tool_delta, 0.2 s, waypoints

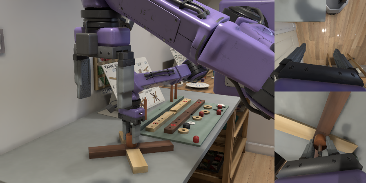R -21 432 1017, 0 100 0, -70 0 71, 39. L -62 136 515, 0 100 0, 78 0 -62, 94. Base. Camera 490, 0 24 97, 100 0 0

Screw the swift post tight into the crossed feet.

R500500500500500513462 L500500500 B500500500
